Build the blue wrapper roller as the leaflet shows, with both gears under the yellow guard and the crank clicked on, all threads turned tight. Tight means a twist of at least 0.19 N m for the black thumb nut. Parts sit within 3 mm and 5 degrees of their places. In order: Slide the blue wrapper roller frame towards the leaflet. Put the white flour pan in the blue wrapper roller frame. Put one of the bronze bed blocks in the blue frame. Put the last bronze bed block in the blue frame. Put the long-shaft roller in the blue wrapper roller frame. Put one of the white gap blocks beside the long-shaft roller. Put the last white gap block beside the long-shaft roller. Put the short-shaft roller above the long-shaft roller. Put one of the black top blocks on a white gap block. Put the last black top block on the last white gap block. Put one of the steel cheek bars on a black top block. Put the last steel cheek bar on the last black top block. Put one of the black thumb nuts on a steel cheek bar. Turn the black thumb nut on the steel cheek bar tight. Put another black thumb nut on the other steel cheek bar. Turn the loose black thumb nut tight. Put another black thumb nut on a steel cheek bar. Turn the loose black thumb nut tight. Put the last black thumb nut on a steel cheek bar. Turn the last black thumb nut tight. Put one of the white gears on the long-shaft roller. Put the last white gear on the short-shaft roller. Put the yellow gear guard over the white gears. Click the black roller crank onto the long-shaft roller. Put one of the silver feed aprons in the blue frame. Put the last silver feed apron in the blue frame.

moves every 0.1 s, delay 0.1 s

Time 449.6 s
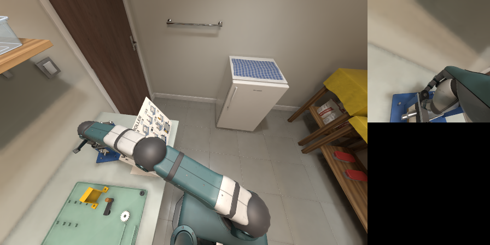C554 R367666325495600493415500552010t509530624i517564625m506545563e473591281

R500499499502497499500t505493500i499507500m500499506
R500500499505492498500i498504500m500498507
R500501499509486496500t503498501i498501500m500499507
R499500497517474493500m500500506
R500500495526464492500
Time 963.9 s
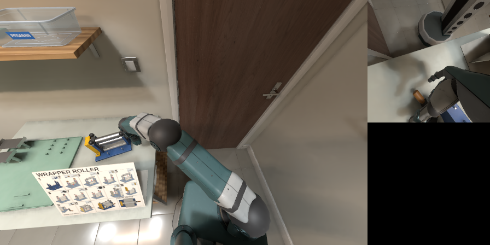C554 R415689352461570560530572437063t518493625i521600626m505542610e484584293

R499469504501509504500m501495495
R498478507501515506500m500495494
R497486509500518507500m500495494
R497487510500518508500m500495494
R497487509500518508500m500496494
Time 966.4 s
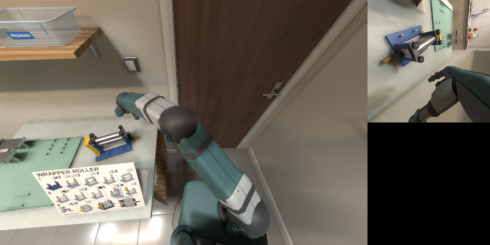C554 R410649376510574566405526485058t518493625i521601626m506532581e494571293

R498487511496514513500m500501497
R499487511495514513500
R499487511495513513500m500501498
R499488509496511512500m500501498
R500490507497509510500
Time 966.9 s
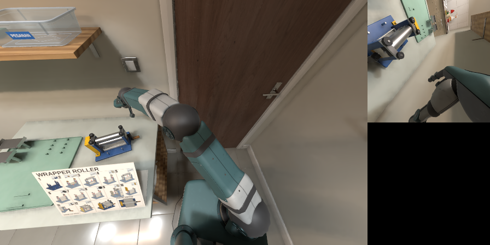C554 R409643381507581558400503508059t518493625i521601626m506534577e495570294

R500495504498505506500
hold
R500500500
R501499500500500500500
R501499500
B497500496
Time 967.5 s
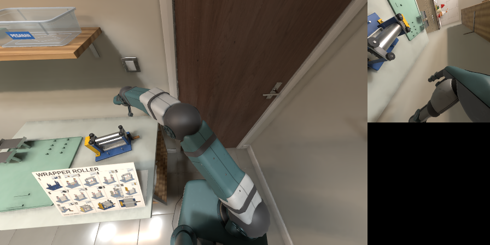C554 R408641383505583555401496515059t518493625i521601626m506534576e496570295

B493500489
B487500480
B482500472
R501500500 B477501464
R501500500 B472501456
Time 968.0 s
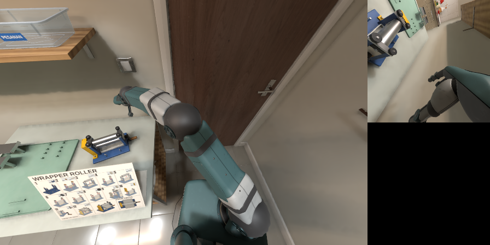C554 R409641383505583555401496515059t518493625i521601626m506534576e496570294

B467502449
B463502443
R501499500 B459502437
B455503432
B452503426
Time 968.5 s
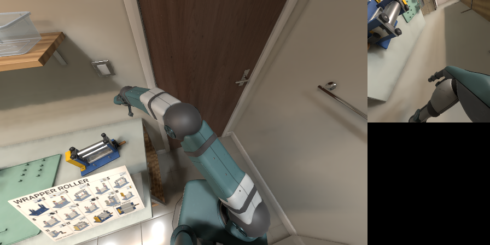C554 R409641383505583555401496515059t518493625i521601626m506534576e496569294

R501500500 B450504423
B448504420
R501500501 B446504417
B445505416
B444505413
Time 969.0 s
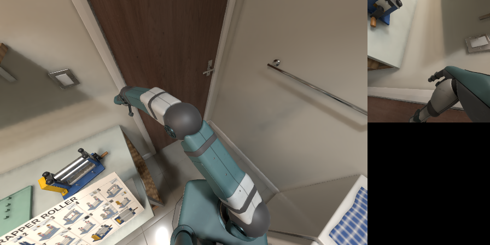C554 R409641383505583555401496515059t518493625i521601626m506534576e496569295

B444505414
B444505416
B445505417
B447504420
B449504423
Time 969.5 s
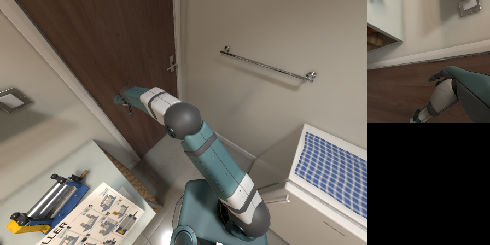C554 R409641383505583555401496515059t518493625i521601626m506534576e496569295

B452504425
B455504430
R500500501 B458503436
B461503443
B465503448
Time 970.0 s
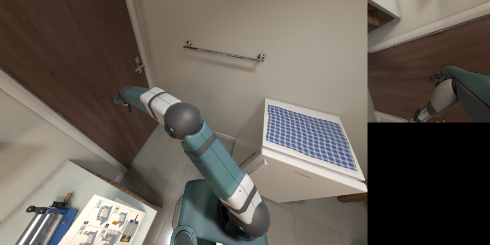C554 R409641383505583555401496515059t518493625i521601626m506534576e496569295

R500500500 B470502455
B476502464
B480502471
B485501479
R500500500 B491501487
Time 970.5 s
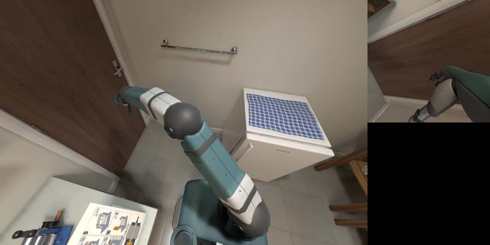C554 R409641383505583555401496515059t518493625i521601626m506534576e496569295

R499500499 B496501494
B495501497
B487501498
B477501500
B466501505
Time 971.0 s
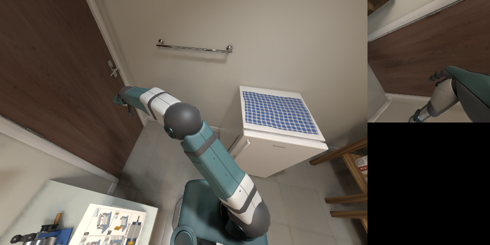C554 R408641382505583555401496515059t518493625i521601626m506534576e496569294

B457500510
B448500511
B441499510
B436499510
B432499509
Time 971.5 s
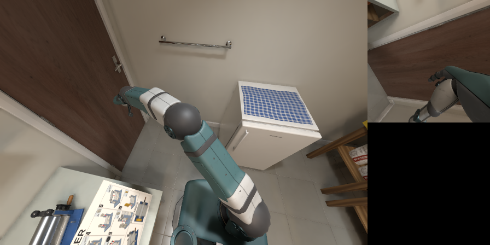C554 R409641383505583555401496515059t518493625i521601626m506534576e496569294

B430499508
B429498508
B429498508
B432498505
B436498503
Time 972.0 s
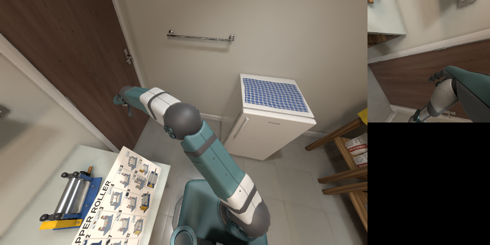C554 R409641383505583555401496515059t518493625i521601626m506534576e496569295

B442498502
B449499501
B457499499
B466499499
B477499499
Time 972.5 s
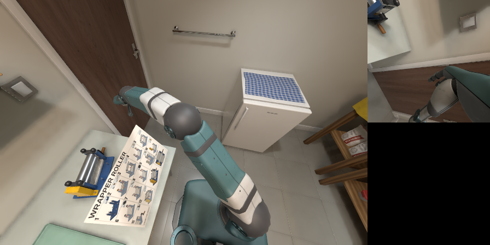C554 R409640383505583555401496515059t518493625i521601626m506534576e496569295

B488499499
B496499500
B500499506
B500499515
B500499525
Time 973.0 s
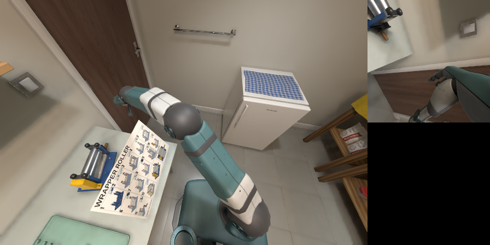C554 R409641383505583555401496515059t518493625i521601626m506534576e496569294

R499500499 B500499532
B500499539
R500500500 B500499547
R499499499 B500499554
B501499560
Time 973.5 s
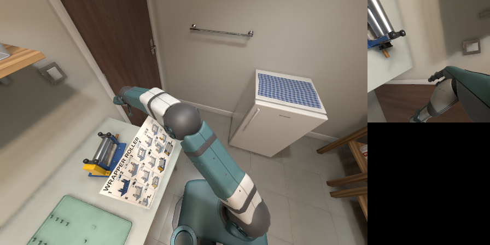C554 R408641382505583555401496515059t518493625i521601626m506534576e496570294

R500500499 B500499566
B500499571
B500499575
B501499578
R500500500 B501499582
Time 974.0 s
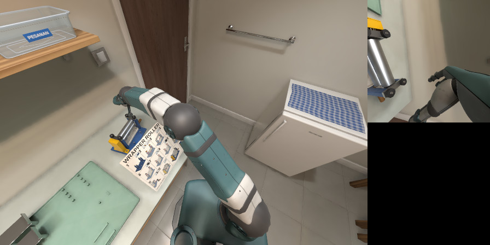C554 R408641382505583555401496515059t518493625i521601626m506534576e496570295

B500499585
B500499587
B500499587
B501499587
B501499586
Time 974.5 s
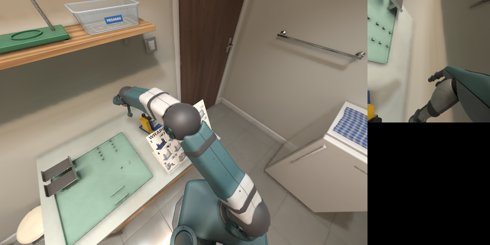C554 R408641382505583555401496514059t518493625i521601626m506535576e496570295

B501499585
B501498583
B501498579
B501498575
B501498571
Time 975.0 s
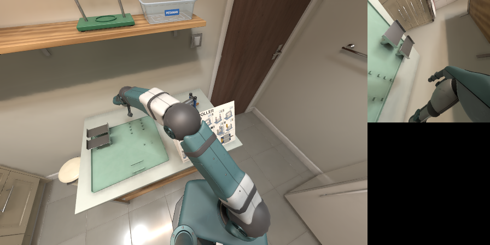C554 R408641382505583555401496514059t518493625i521601626m506534576e496570294

B501498565
B501498560
R501500500 B501498553
B501498546
B501498539
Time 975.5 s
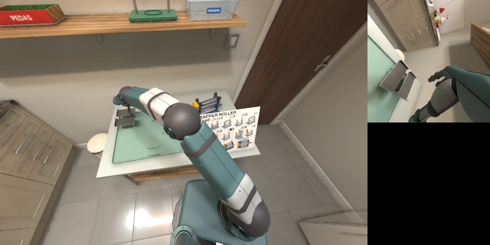C554 R408641382505583555401496515059t518493625i521601626m506534576e496570294

R501499501 B501498532
B501498524
B501498515
R501500501 B501498507
hold
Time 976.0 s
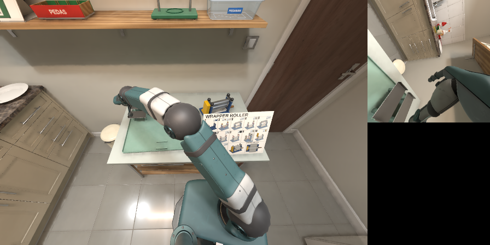C554 R408641383505583555401496515059t518493625i521601626m506534576e496570295

hold
hold
R500513508500501500500 B500500500
R501528516
R500540523501502500500
